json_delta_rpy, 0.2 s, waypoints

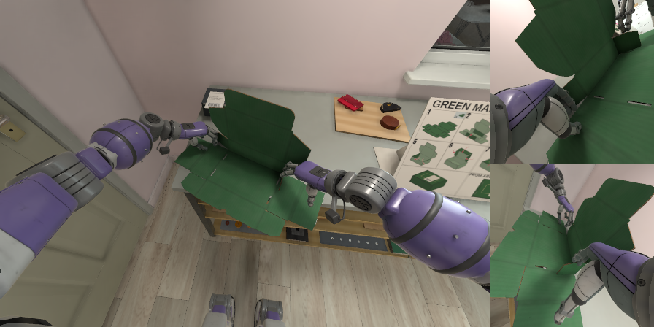R 391 -126 874, 11 7 -99, 75 65 13, 96, tips 15 -12 123, 24 106 124, 6 106 125, -10 40 66. L 576 193 823, 15 -27 -95, -52 79 -31, 25, tips 16 -29 124, 23 -68 126, 7 -69 125, -10 -40 66. Base. Head 5 55. Camera 114 7 1383, 57 5 -82, 9 -100 0

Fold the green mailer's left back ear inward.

{"right": {"position": {"x": -3.8, "y": -2.6, "z": -13.4}, "rotation": {"roll": -1.8, "pitch": 2.9, "yaw": 0.1}, "grip": 0.91, "thumb": {"thumb_x": 0.0, "thumb_y": -0.1, "thumb_z": 0.3}, "index": {"index_x": 0.0, "index_y": -0.1, "index_z": 0.0}, "middle": {"middle_x": 1.0, "middle_y": -14.0, "middle_z": 3.0}, "ring": {"ring_x": 0.0, "ring_y": 0.0, "ring_z": -0.1}}, "left": {"position": {"x": -0.8, "y": 0.1, "z": -9.9}, "rotation": {"roll": 0.2, "pitch": 0.3, "yaw": -0.1}, "grip": 0.30, "thumb": {"thumb_x": -2.0, "thumb_y": 4.0, "thumb_z": 1.0}, "index": {"index_x": 0.0, "index_y": -0.2, "index_z": 0.0}, "middle": {"middle_x": -1.0, "middle_y": 0.0, "middle_z": 0.0}, "ring": {"ring_x": 0.0, "ring_y": 0.0, "ring_z": 0.1}}, "head": {"pan": -0.2, "tilt": 0.0}}
